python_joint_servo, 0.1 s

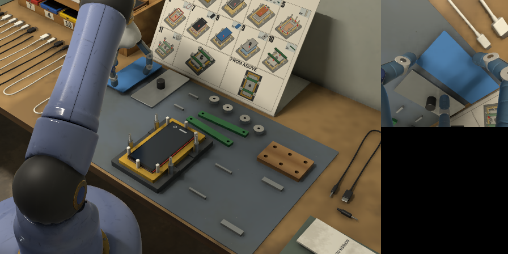R joints -23 55 22 63 -20 66 30, 556 332 42, 0 0 -100, 97 25 0, 90, tips 0 -53 146, 46 27 147, -46 26 147. Torso joints 474. Base. Camera -268 -530 865, 60 47 -65, 63 -78 2
arm.servo_j([-0.397, 0.958, 0.382, 1.101, -0.344, 1.145, 0.518])
arm.gripper.move(0.090)
arm.move_thumb(0.000, -0.053, 0.146)
arm.move_index(0.046, 0.027, 0.147)
arm.move_middle(-0.046, 0.026, 0.147)
torso.move(0.474)
base.move(0.000, 0.000, 0.000)

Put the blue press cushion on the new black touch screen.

arm.servo_j([-0.396, 0.955, 0.382, 1.109, -0.344, 1.137, 0.518])
arm.move_thumb(0.000, -0.054, 0.146)
